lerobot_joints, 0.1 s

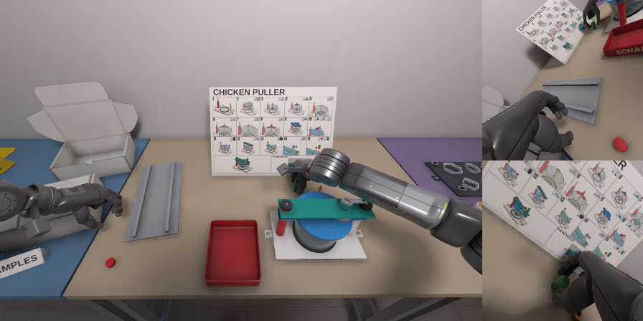R joints 68 38 -77 97 -141 67 -121, 559 -141 30, 5 1 -100, 99 9 5, 35, tips 15 22 124, 24 72 126, 7 72 126, -10 40 66, -21 39 60. L joints 76 98 -89 120 93 -38 -12, 361 387 74, 4 -2 -100, -86 50 -5, 31, tips 15 -24 124, 23 -70 125, 6 -70 125, -10 -40 66, -22 -39 60. Torso joints 326. Base. Camera 85 9 545, 75 6 -66, 8 -100 0
{"right_j1.pos": 67.9, "right_j2.pos": 38.3, "right_j3.pos": -77.1, "right_j4.pos": 97.1, "right_j5.pos": -141.2, "right_j6.pos": 66.6, "right_j7.pos": -121.3, "right_grip.pos": 37, "right_thumb_x.pos": 14.5, "right_thumb_y.pos": 22.0, "right_thumb_z.pos": 124.4, "right_index_x.pos": 23.7, "right_index_y.pos": 72.1, "right_index_z.pos": 125.5, "right_middle_x.pos": 6.6, "right_middle_y.pos": 72.3, "right_middle_z.pos": 125.7, "right_ring_x.pos": -10.1, "right_ring_y.pos": 39.9, "right_ring_z.pos": 66.1, "right_little_x.pos": -21.1, "right_little_y.pos": 38.7, "right_little_z.pos": 59.7, "left_j1.pos": 76.0, "left_j2.pos": 98.2, "left_j3.pos": -88.8, "left_j4.pos": 120.2, "left_j5.pos": 92.6, "left_j6.pos": -37.7, "left_j7.pos": -12.0, "left_grip.pos": 33, "left_thumb_x.pos": 15.2, "left_thumb_y.pos": -23.5, "left_thumb_z.pos": 124.3, "left_index_x.pos": 23.4, "left_index_y.pos": -69.7, "left_index_z.pos": 125.2, "left_middle_x.pos": 6.0, "left_middle_y.pos": -70.0, "left_middle_z.pos": 124.9, "left_ring_x.pos": -9.8, "left_ring_y.pos": -40.1, "left_ring_z.pos": 65.9, "left_little_x.pos": -21.7, "left_little_y.pos": -38.9, "left_little_z.pos": 59.9, "t1.pos": 325.9, "forward.pos": 0.0, "left.pos": 0.0, "turn_left.pos": 0.0}

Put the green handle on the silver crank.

{"right_j1.pos": 67.9, "right_j2.pos": 38.2, "right_j3.pos": -77.1, "right_j4.pos": 97.1, "right_j5.pos": -141.2, "right_j6.pos": 66.6, "right_j7.pos": -121.3, "right_grip.pos": 33, "right_thumb_x.pos": 14.5, "right_thumb_y.pos": 25.0, "right_thumb_z.pos": 124.4, "right_index_x.pos": 23.7, "right_index_y.pos": 69.1, "right_index_z.pos": 125.5, "right_middle_x.pos": 6.6, "right_middle_y.pos": 68.3, "right_middle_z.pos": 125.7, "right_ring_x.pos": -10.1, "right_ring_y.pos": 39.8, "right_ring_z.pos": 65.6, "right_little_x.pos": -20.7, "right_little_y.pos": 38.7, "right_little_z.pos": 59.8, "left_j1.pos": 76.0, "left_j2.pos": 98.2, "left_j3.pos": -88.8, "left_j4.pos": 120.2, "left_j5.pos": 92.6, "left_j6.pos": -37.7, "left_j7.pos": -12.0, "left_grip.pos": 32, "left_thumb_x.pos": 15.0, "left_thumb_y.pos": -23.5, "left_thumb_z.pos": 124.3, "left_index_x.pos": 23.4, "left_index_y.pos": -69.8, "left_index_z.pos": 125.3, "left_middle_x.pos": 6.0, "left_middle_y.pos": -70.1, "left_middle_z.pos": 124.9, "left_ring_x.pos": -9.9, "left_ring_y.pos": -40.2, "left_ring_z.pos": 66.0, "left_little_x.pos": -21.5, "left_little_y.pos": -38.9, "left_little_z.pos": 59.9, "t1.pos": 325.9, "forward.pos": 0.0, "left.pos": 0.0, "turn_left.pos": 0.0}
